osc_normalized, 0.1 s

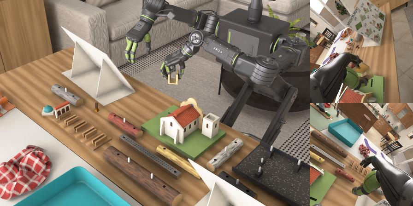R 603 -185 1100, 1 -1 -100, 100 -1 1, 77, tips 15 1 124, 24 93 125, 6 93 125, -10 40 66, -21 39 59. L 446 -140 955, 0 0 -100, -57 82 0, 38, tips 15 -19 124, 24 -72 125, 6 -73 125, -10 -43 56, -22 -42 51. Base. Camera 1523 765 1789, -60 -56 -57, -69 73 0

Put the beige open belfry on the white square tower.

[0.000, 0.000, 0.000, 0.000, 0.000, 0.000, -0.61, 0.000, 0.000, 0.000, 0.000, 0.000, 0.000, 0.000, 0.000, 0.000, 0.000, 0.000, 0.000, 0.000, 0.000, 0.000, 0.017, 0.143, 0.038, -0.004, -0.008, -0.081, 0.51, 0.000, 0.000, 0.000, 0.000, 0.000, 0.000, 0.000, 0.000, 0.000, 0.000, 0.000, 0.000, 0.000, 0.000, 0.000, 0.000, 0.000, 0.000]
